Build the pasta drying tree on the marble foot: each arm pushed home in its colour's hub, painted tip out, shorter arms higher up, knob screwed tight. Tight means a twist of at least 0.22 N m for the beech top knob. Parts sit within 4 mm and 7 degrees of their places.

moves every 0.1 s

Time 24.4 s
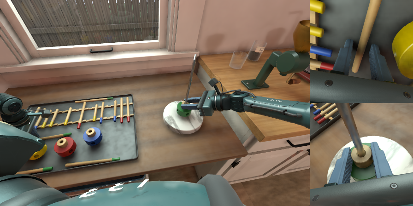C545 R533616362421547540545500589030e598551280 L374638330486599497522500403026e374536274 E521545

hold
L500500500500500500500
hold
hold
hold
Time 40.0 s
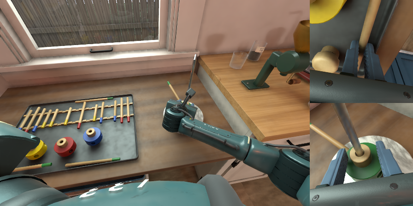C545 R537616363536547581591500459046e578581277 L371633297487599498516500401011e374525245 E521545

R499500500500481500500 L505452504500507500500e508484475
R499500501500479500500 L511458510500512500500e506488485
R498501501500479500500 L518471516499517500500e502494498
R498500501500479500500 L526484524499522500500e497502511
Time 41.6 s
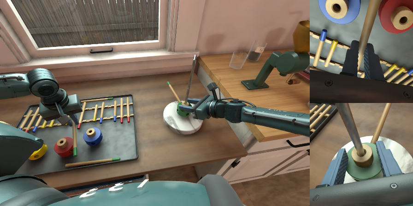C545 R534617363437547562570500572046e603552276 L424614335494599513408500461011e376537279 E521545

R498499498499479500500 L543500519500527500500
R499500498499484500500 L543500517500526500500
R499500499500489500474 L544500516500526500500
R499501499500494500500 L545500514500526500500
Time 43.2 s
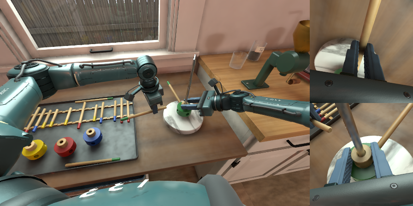C545 R533616362421547540545500589030e597550280 L504616352513599504468500595011e425558326 E521545

L523518505501504500500
L516517505
L511512504
L506506502
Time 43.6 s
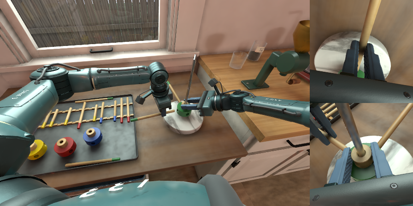C545 R533616362421547540545500589030e597550280 L512623354513599504472500596011e433562328 E521545

L502502500
hold
L499500500
hold
L503499501499500501500
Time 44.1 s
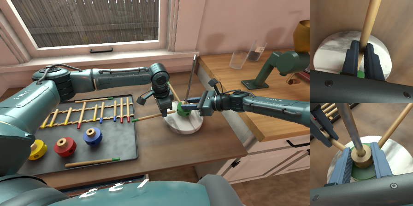C545 R533616362421547540545500589030e597550280 L512624354514599504472500596011e433562328 E521545

L506498502
R500502499 L509498502500499501500e511496503
R499505499499500500500 L510499502
R497507499 L511499503501500499500
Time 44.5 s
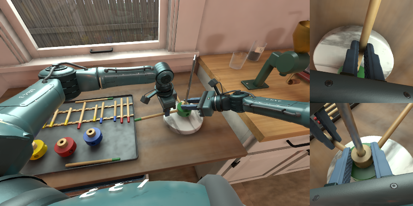C545 R533617362421547540545500589030e597551281 L516624355512599504471500596011e438561329 E521545

R495509498498499499500 L513499504501501497500
R494509498 L516498505
L520497505
R492509496 L522496505
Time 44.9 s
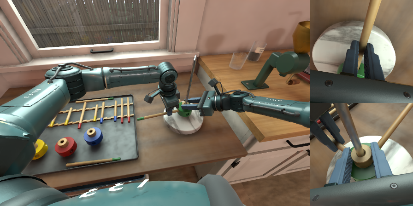C545 R534617363422547540546500589030e597551281 L519624356511599504471500596011e442562330 E521545

R491509496499498500500 L521496505501501495500
L517496504
hold
hold
R495506498 L506498501501500498500
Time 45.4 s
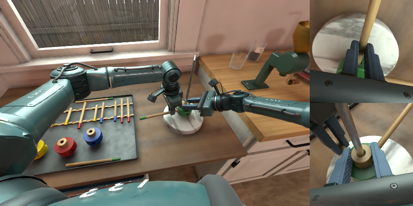C545 R534617363421547540546500589030e597551281 L522624357512599504471500596011e444562330 E521545

R498504499499499500500 L500500500500500500511
R499502499 L499500500
R499500499500500500500 L498499500
L496491499
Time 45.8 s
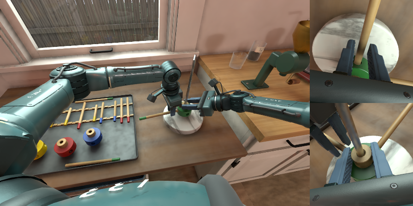C545 R533617362421547540545500589030e597551280 L521623356512599503471500596022e444562330 E521545

L493483499500498500500
R500500500499504500500 L485483502500492500500
R500500500499509500500 L477487505499486500496
R501500500500514500500 L472492508499480499500
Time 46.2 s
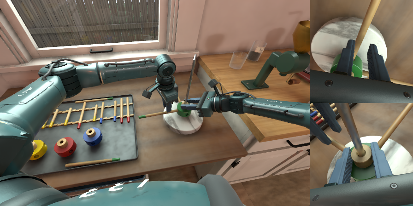C545 R533617362424547545551500586030e599550279 L515617357511599504460501592018e437559329 E521545

R501500501500518500500 L470497509499476499500e475496496
R501500501499520501500 L468500510498474500500e476496495
R501500501499520501500 L468500510498474500500
R501501501500521500500 L468500510498474500500
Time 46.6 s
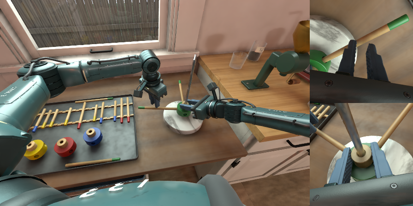C545 R534617363438547563571500570030e605554274 L503616361510599506432503574018e427558327 E521545

R501501500500521500500e505531486 L468500510498474500500
R501501500499521501500 L468500510499474499500
R501501500499520501500 L468500510499475499500
R501501500500520500500 L468499511499474500500
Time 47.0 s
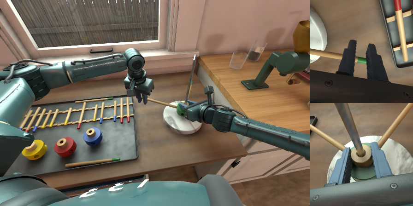C545 R534617363464547581591500540030e605567269 L487616366508599508407505537018e417557324 E521545

R502501500500521501500 L468499511498474500500
R502500500499521501500 L468500510498474500500
R501501500499521500500 L468500510499474500500
R501501500500521500500 L468500510499475500500e486495493
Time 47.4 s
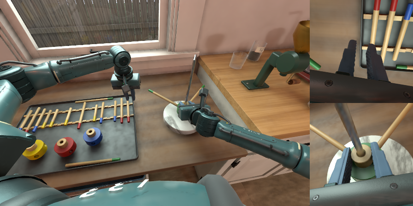C545 R535617364488547587599500513030e598576270 L474616370506600508400506503018e411557320 E521545

R502501499500521501500 L468501510498475499500e487495493
R502501499500520501500 L469502510499474499500e488497493
R502501499500521500500 L469502509499474500500
R502501499499521500500 L469502509498475500500
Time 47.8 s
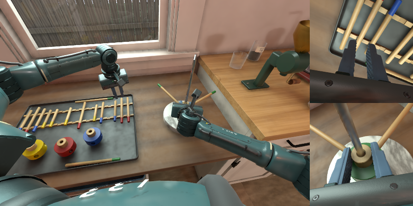C545 R536616364520547586597500478030e586581274 L459616375503600507409506459018e405555317 E521545

R502501499499520500500 L468503510498475500500
R501501499500516500500 L469503510499474500500
R501501499500511500500 L469502509499474500500
R500501499500505501500 L469502509499475500500
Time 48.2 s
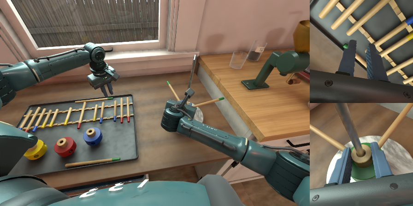C545 R537616364540547579589500455030e575583277 L445617380501600505432505427018e402555315 E521545

L469503510499475500500
L469503510499474500500
L469502509499474500500
L469502509499474499500
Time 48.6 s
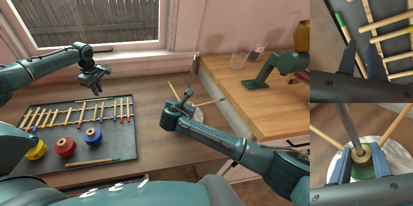C545 R537616363541547578588500453030e574583277 L431619384500600503465503406018e401555314 E521545

L469502510499475499500e501497502
L468502510499475500500
L470502509499475500500
L477502507499480500500
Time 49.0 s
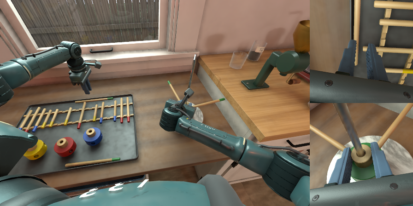C545 R537616363541547578588500453030e574583277 L417620388500600501503501400018e402554314 E521545

L483501505499486500500
L492500503500493500500
hold
L500500500
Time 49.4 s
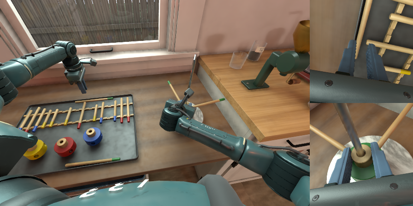C545 R537616364541547578588500453030e574583277 L413620390500600500517500401018e403555315 E521545

hold
L500501500500500501482
L500505501502500501500
L502511502505501501500
L502519502508501501500
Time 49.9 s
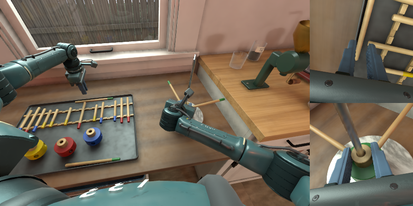C545 R537616364541547578588500453030e574583277 L413623390499600504516504401018e402555314 E521545

L503524503510501501500
L503524503510500502500
L503521502508500501500
L502516501
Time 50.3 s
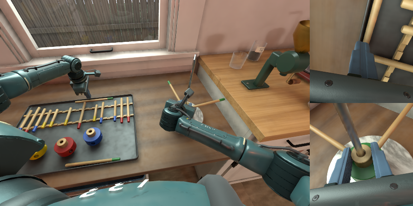C545 R537616364541547578588500453030e574583277 L415633391497598517515518403000e399559311 E521545

L500512500
L501507496496500500500
L502504492491500499500
L502503489489500498500
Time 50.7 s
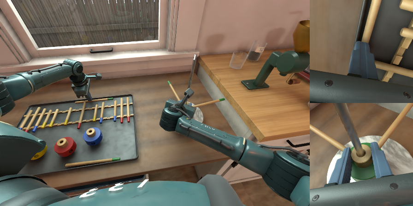C545 R537616364541547578588500453030e574583277 L415636390498599512516513402000e401560312 E521545

L502503489490500498500
L502503490493500499500
L502502491495501500500
L502502493496501500500
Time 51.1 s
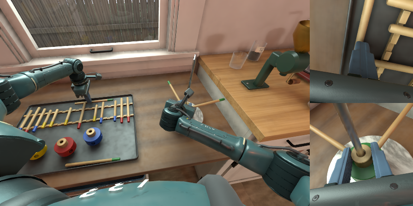C545 R537616364541547578588500453030e574583277 L415636386500600503516503401000e403560313 E521545

L501501497
L501500499
L501498499500500500518
L501491499
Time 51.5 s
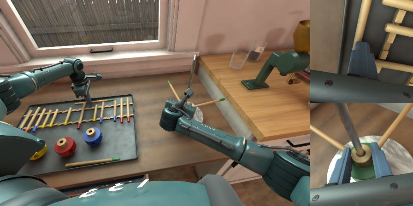C545 R537616364541547578588500453030e574583277 L416636385500600500515500401003e402560313 E521545

R500501499 L500483500
L499480502
L500482503e499490502
L500485503
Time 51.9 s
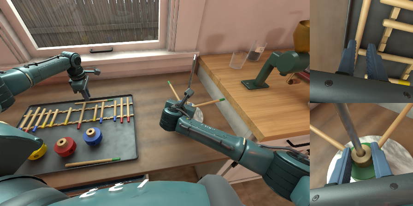C545 R537616363541547578588500453030e574583277 L416628386500600500515501401018e401557313 E521545

L499488504
L499492503
L500494503
L500497501
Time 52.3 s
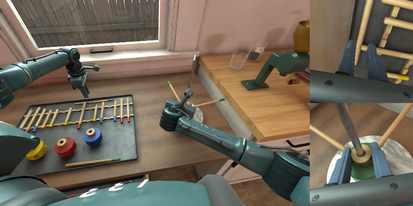C545 R537617363541547578588500453030e574583277 L415624387500600500515500401018e401556314 E521545

L500499500
hold
hold
L500510499
L501521499
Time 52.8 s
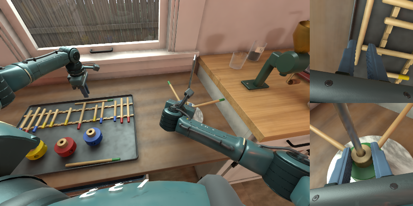C545 R537617364541547578588500453030e574583277 L415625387500600501515501401018e402556314 E521545

L501526499500499500500
L501526500
L500522500
L500516500
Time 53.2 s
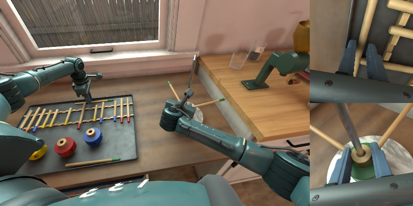C545 R537617363541547578588500453030e574583277 L416637387500600500516500401018e405561315 E521545

L500508500
hold
L500501500
hold
hold
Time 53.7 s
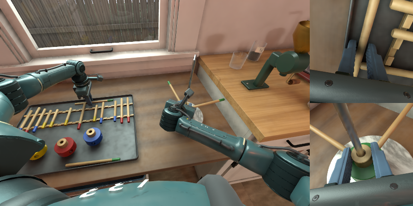C545 R537617364541547578588500453030e574583277 L416639387500600500516500401018e406562315 E521545

R500501499500500500516 L500500499500500500482
hold
L500500500
hold
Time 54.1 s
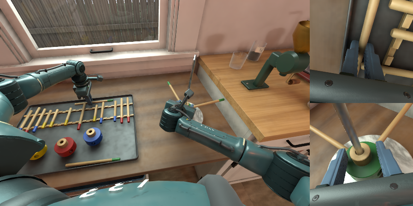C545 R537617363541547578588500453046e574583277 L416639387500600500516500401011e406562315 E521545

hold
hold
hold
R500500501500496500500 L500489500
R499500501500491500500 L501477499500502500500
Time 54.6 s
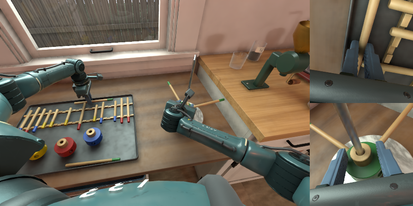C545 R537617363538547580590500457046e576583276 L416636387500600500516501401011e405561315 E521545

R499499500500485500500 L505468497500508500500
R499500500500481500500 L510467495499514500500
R499500501500480500500 L518476492499520500500
R498500501500479500500 L524487490499525499500
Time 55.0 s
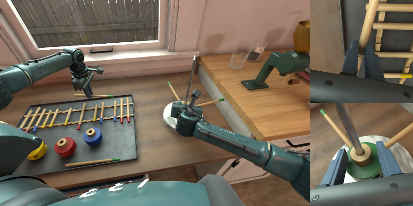C545 R536617364514547587599500484046e587581273 L422624384500600500491500400011e400556313 E521545

R498500500500479500500 L525493489499527500500e497495499
R498500500500479500500 L526493489500527500500e497494499
R498500500500479500500 L527492489500527499500
R498500500500479500500 L526492488499527499500
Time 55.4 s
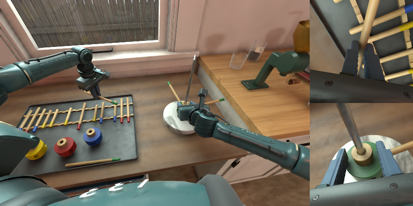C545 R535617363490547588599500512046e598576270 L432621380500600500456500410011e399555312 E521545

R499500500500479500500 L526492489499527500500
R499500500500478500500 L526492489500527500500
R498500499500478500500 L526492489500527500500
R497499499500479500500 L526493489500527500500
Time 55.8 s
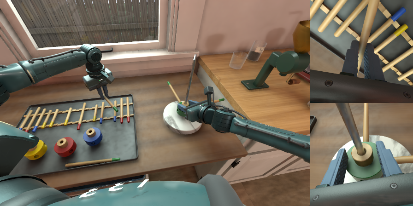C545 R534617363459547578589500546046e605567269 L444617374500600500420500440011e400554313 E521545

R498500499500479500500 L527494489500527500500
R498500499500479500500 L526495488499527500500
R498499499500479500500 L526497488499527500500e507498506
R498499499500479500500 L527498489499527500500
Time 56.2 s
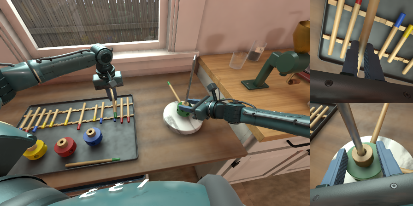C545 R534617363437547562570499572046e605554274 L456615369500600500403500477011e403554315 E521545

R498500498499479500500 L527499489500527500500
R499500498499480500500 L527500488500527500500
R499499498500483500500 L527501488499527499500
R498500498500488500474 L527500488499526500500
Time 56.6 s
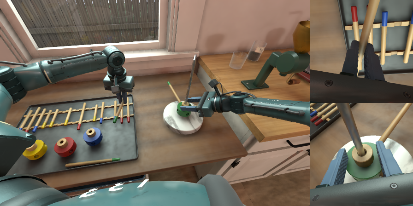C545 R534617362423547542548500588046e598548280 L468615364500600500402500519011e407555318 E521545

R499500499 L527500488500526500500
R500500500500498500500 L527500489500527500500
R500500500 L527500489500527500500e515499509
L527500488500527500500
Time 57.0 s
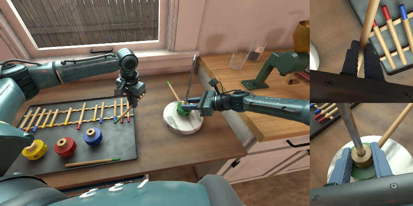C545 R534616362421547539545500589030e596549281 L480615359500600500417500556011e413556322 E521545

L527500488500527500500
L527500488500527500500
L527500488499527500500
L527501488499527500500
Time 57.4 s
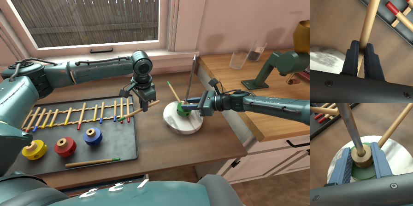C545 R534616362421547540545500589030e596549281 L491615354500600500444500583011e421557325 E521545

L524504490500525500500
L522508492500521499500
L521514498500512499500
L521519503500504500500
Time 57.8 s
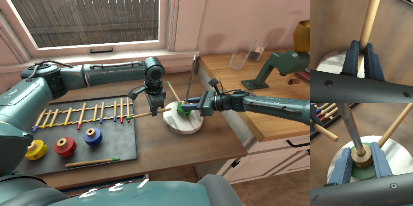C545 R534616362421547540545500589030e596549281 L501619351500600500471500596011e429559328 E521545

L517517505
L511512504
L506506502
hold
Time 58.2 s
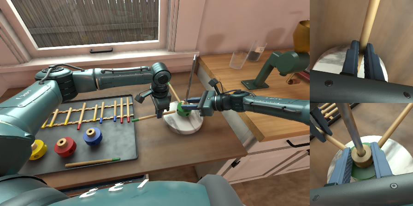C545 R534616362421547540545500589030e596549281 L506624352500600500471500596011e435562328 E521545

L500500500
hold
L500500500
L503499500
L506499500
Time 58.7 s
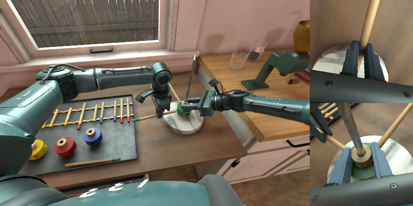C545 R534616362421547540545500589030e596549281 L507624352500600500471500596011e436562328 E521545

R499503499 L508499502
R498506499499500500500 L510499503e510495503
R496508499 L512498503501501498500e508497502
R494509498 L512498504501501497500e507500501
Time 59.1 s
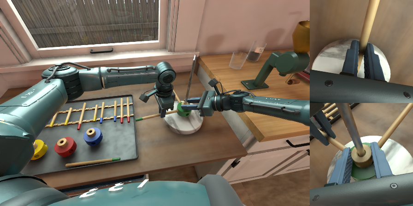C545 R534617363421547540545500589030e596549282 L510624353500600500471500596011e439561330 E521545

R494510498 L516498504
R493510498498499499500 L520498505501501497500
R492510497 L521497505
R491510497498498500500 L519497504501501496500
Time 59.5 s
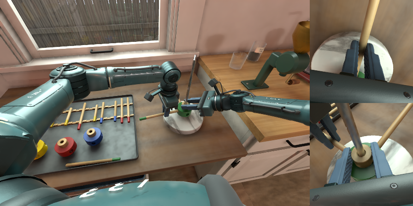C545 R534617363422547540545500589030e596549282 L514624355499600500471500596011e444562330 E521545

L515497503
hold
hold
R494507498499499501500 L505499501501501498500
R497504499500500501500 L500500500500500500511
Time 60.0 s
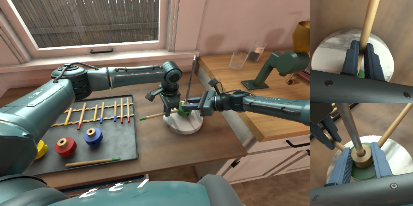C545 R534617363421547540545500589030e596549281 L516624355500600501471499596011e445562330 E521545

R498502499
R499501499 L499499500
L495491498
L489483495500500501496
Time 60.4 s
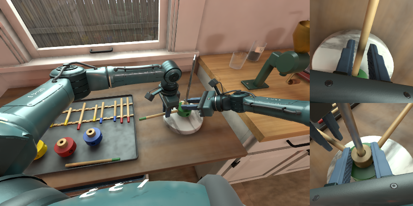C545 R533617362421547540545500589030e597549281 L515623354500600500471500596022e443561330 E521545

R499501500499504500500 L476482487499501504500
R500501500499509500500 L463486477498503507500
R500501501499514500500 L452492469497503510500
R500501501499518500500 L446497464497503512500e464492493
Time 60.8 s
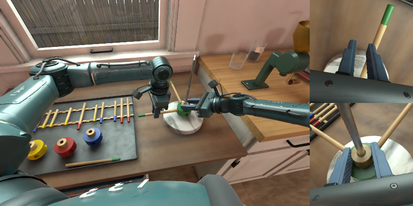C545 R534617363427547550556500583030e600549279 L500616345490600499474499596018e432558329 E521545

R501501501500521501500 L443499462497503512500
R501501500500521501500 L442498462497504512500
R501501500499520501500 L442498462496504513500
R500501500499520500500e504535485 L443498462496503513500
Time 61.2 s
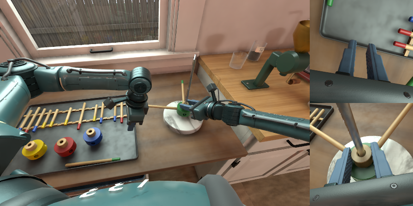C545 R534616363443547568577499564030e606558272 L478615331475597497479498598018e415555323 E521545

R501501500499521501500 L443498462496503512500
R501501500499521501500 L443498462497503512500
R501501500499521501500 L443498462497504513500
R502501500499521501500 L446500464497504513500
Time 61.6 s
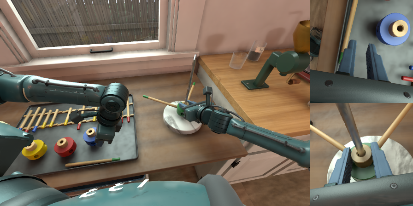C545 R535616363471547584594499533030e603573267 L450614313456589494485499599018e400553313 E521545

R502501500500521501500 L462509475497502509500
R502501500500521501500 L478517486498501505500
R502501500499521501500 L491513495499501503500
R502501500499521501500 L498505498
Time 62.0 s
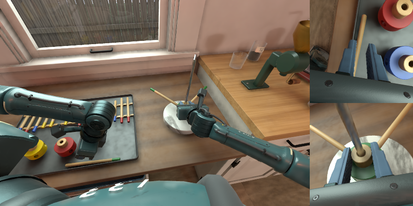C545 R535616364498547588600500502030e594581269 L439619305447585494488500599018e394554308 E521545

R502501500500521500500
R502501499500522500500
R502501499499522501500
R502501499499520501500
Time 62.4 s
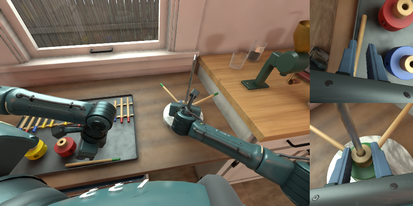C545 R536616364527547584595500470030e582585273 L439619305447585494488500599018e395554308 E521545

R501501499500516500500
R501501499500511500500
R501501499500506501500
hold
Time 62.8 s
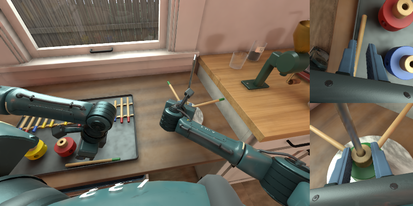C545 R537616363541547578589500454030e573586275 L439619305447585494488500599018e395554308 E521545

hold
L501505500499499494482
L501511500498499488500
L501517499496498482500
